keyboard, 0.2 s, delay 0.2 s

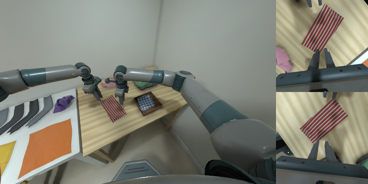R -120 562 428, -9 100 0, 18 2 98, 24. L -299 561 461, 9 100 -1, -17 1 -98, 20. Base. Camera 659, 0 73 68, 100 0 0

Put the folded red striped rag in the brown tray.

-
